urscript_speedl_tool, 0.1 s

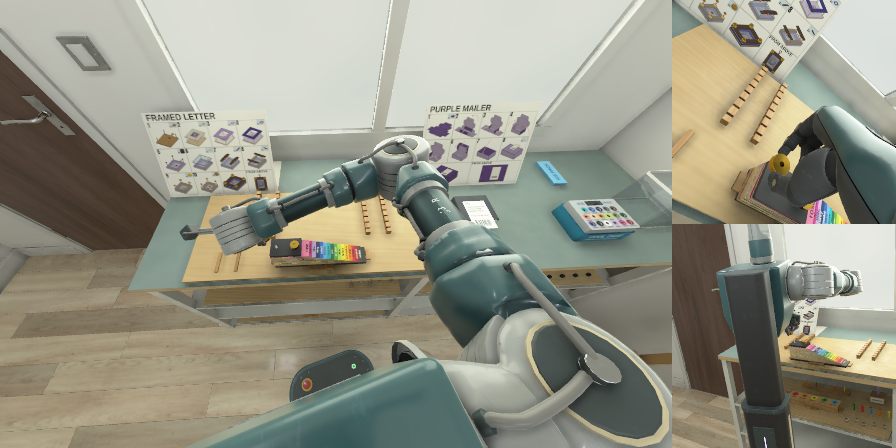R -200 533 316, 0 100 0, -6 0 100, 10, tips 15 29 124, 15 64 125, 7 45 63, -10 43 56, -22 41 51. Base. Head -18 56. Camera 1466, 0 83 56, 100 0 0

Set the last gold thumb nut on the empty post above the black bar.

speedl(in_tool([-0.054, -0.005, 0.009, 0.00, 0.00, 0.00]), a=5)
rq_move(255)
set_thumb([0.000, 0.000, 0.000])
set_index([0.000, 0.000, 0.000])
set_middle([0.000, 0.000, 0.000])
set_ring([0.000, 0.000, 0.000])
set_little([0.000, 0.000, 0.000])
set_base([0.000, 0.000, 0.00])
set_head([0.00, 0.00])
